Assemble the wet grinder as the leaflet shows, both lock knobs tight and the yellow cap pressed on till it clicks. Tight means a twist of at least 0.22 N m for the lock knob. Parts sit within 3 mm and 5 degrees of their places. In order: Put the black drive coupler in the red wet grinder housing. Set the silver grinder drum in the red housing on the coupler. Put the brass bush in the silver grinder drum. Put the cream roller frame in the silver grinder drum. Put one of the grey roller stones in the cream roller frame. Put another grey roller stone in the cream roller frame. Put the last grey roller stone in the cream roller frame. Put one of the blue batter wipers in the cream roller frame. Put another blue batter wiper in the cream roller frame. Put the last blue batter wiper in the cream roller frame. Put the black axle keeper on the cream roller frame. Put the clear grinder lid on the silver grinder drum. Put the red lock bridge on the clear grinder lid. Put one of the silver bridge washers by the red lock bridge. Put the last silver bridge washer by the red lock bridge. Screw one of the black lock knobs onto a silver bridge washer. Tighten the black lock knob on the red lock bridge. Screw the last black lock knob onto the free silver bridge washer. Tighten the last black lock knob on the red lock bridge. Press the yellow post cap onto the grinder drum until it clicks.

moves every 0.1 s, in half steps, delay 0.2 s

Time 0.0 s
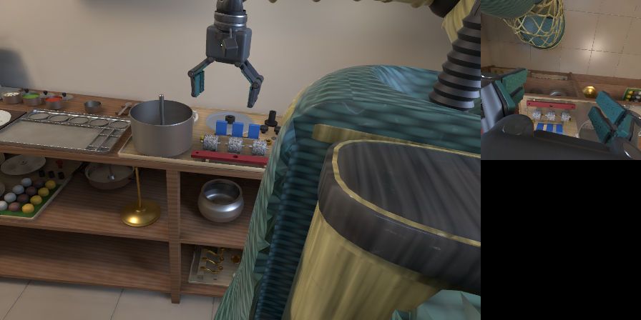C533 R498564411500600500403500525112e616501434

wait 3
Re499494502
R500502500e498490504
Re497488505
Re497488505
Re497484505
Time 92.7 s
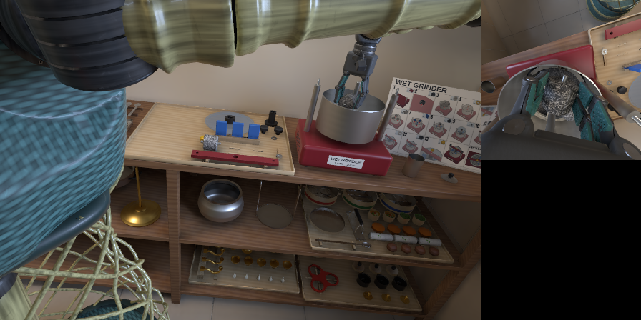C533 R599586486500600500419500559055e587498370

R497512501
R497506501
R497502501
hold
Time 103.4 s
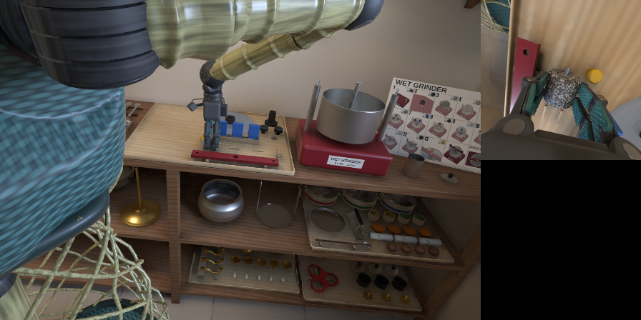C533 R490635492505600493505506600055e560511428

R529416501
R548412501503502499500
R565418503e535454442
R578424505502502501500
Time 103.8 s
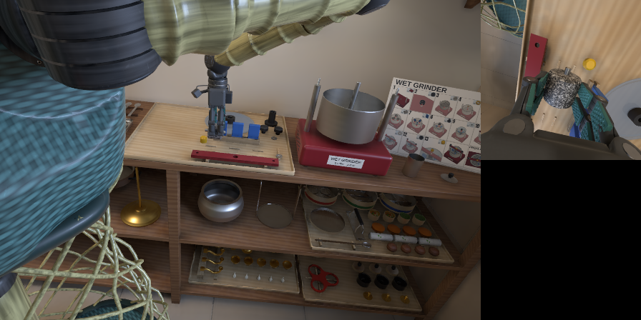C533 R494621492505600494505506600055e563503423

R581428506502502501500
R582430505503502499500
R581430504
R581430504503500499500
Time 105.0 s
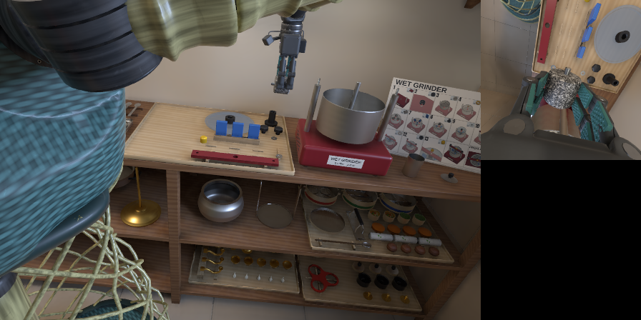C533 R548574494505600500508500600055e578481386

R584434506504502497500
R589442505e507498472
R593448505503502499500
R598458505503502499500
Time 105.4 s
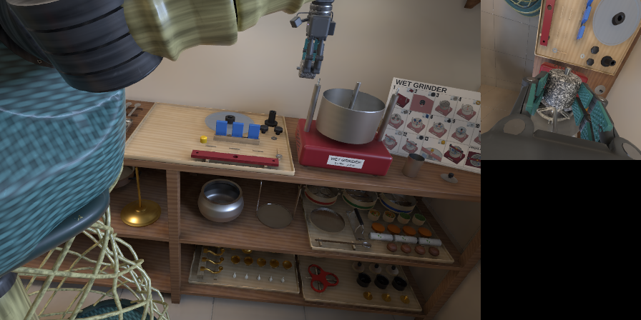C533 R566560495505600502509497600055e580478378

R599464506503502499500
R599474506504500497500
R602482505504500497500
R605494504504502497500
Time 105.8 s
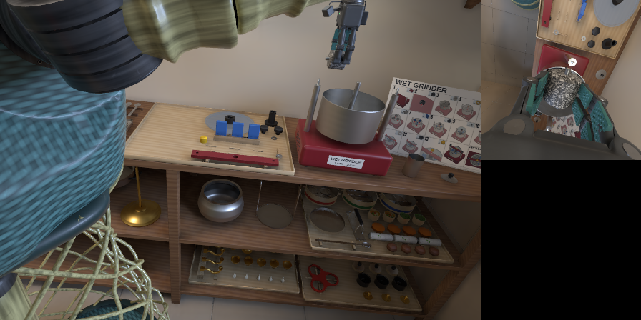C533 R588552496505600504510495599055e581479374

R604506506504502500500
R598528505
R585550504504500497500
R563574504
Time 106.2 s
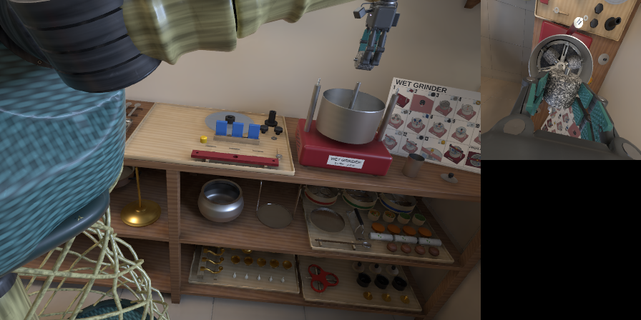C533 R611552496505600507511493599055e582482375

R538590503
R516598503
R504596502
R497582501
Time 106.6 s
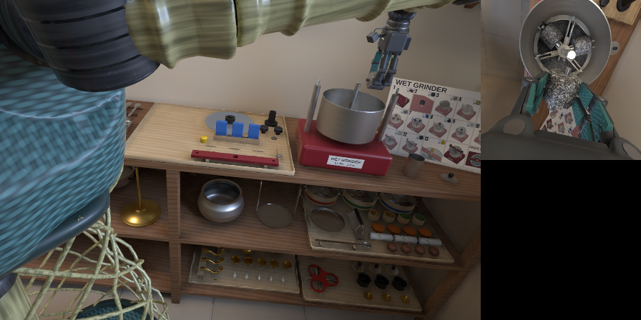C533 R624569497506600508511492599055e583492379

R496566500
R496546500
R496532500
R496520500
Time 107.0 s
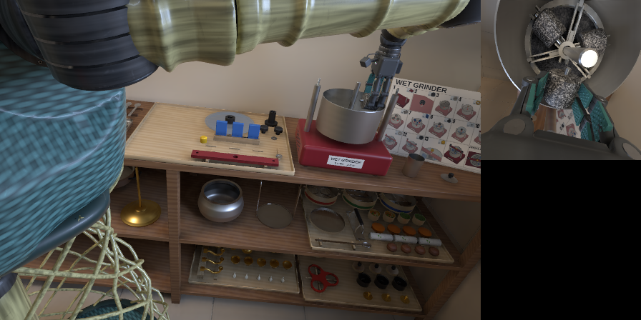C533 R625586497506600508511492599055e584500381

R496514500
R498506499
R498502499
hold
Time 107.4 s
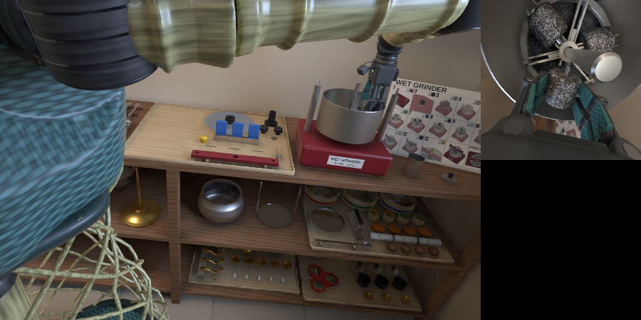C533 R624591497506600508511492599055e584503382

R497498501
hold
hold
hold
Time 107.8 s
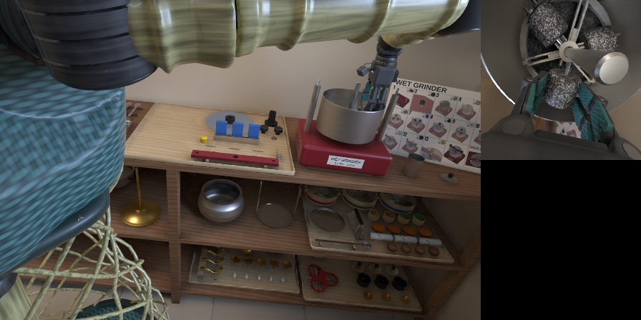C533 R624592497506600508511492599055e585503382

hold
hold
R496494498
hold
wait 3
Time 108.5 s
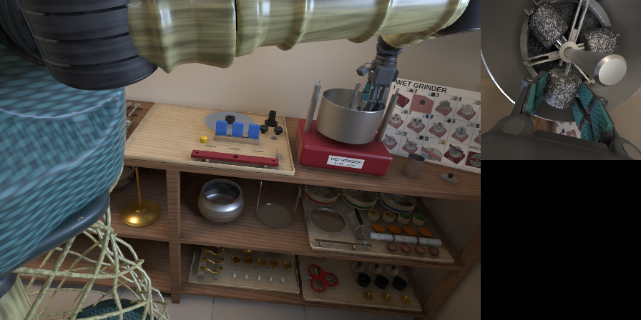C533 R624591497506600508511492599055e585503382

R497510501500502500500
R497522501
R497526501
R498522499
R498522499
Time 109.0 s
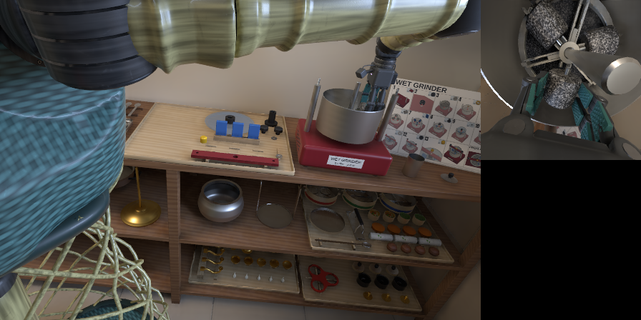C533 R624594497506600508511492599055e585504382

R498520499
R497518501
R497516501
R496512498
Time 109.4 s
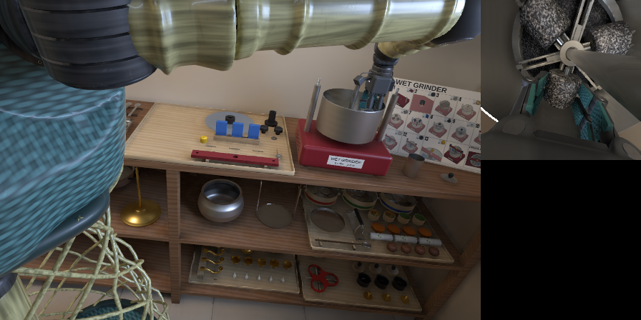C533 R624600497506600508512492599055e585507383

R496506498
R498504499
hold
R498500499
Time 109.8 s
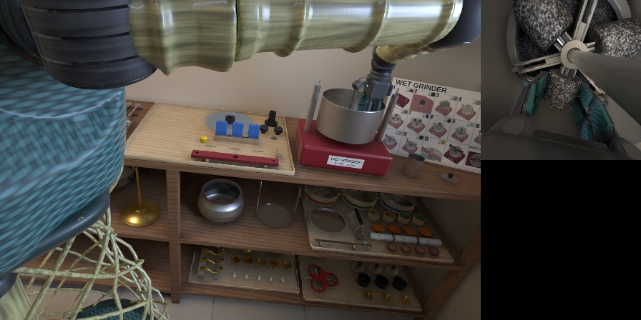C533 R624603497506600508511492599055e585509384

hold
hold
R497500501500500500510
R497500501500500500505
hold
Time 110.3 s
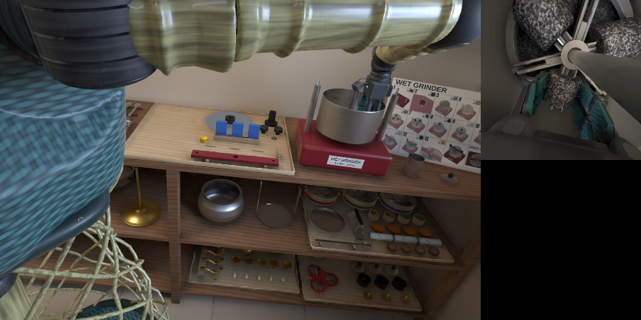C533 R624604497506599508511491599055e585509384

hold
R500490500
R498476499
R489454499
